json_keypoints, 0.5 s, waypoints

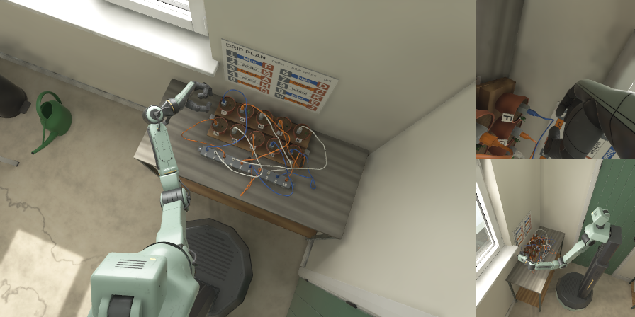R 713 173 202, 29 -90 -32, 95 31 -1, 13, tips 22 34 128, 23 80 131, 8 52 89, -13 49 79. Base. Camera 212 -150 1519, 23 10 -97, 38 -93 0
{"arm": {"points": [678.7, 281.5, 239.9, 697.4, 168.1, 201.8, 728.6, 178.1, 201.4], "thumb": [21.9, 34.2, 128.4], "index": [23.0, 79.6, 131.0], "middle": [7.5, 52.5, 89.0], "ring": [-13.4, 48.6, 79.4]}, "base": [0.0, 0.0, 0.000]}

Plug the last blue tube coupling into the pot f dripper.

{"arm": {"points": [532.3, 282.9, 239.5, 523.0, 162.8, 252.5, 554.8, 163.9, 243.7], "index": [22.6, 79.3, 130.8], "middle": [7.5, 52.6, 89.2], "ring": [-13.3, 49.0, 78.6]}}
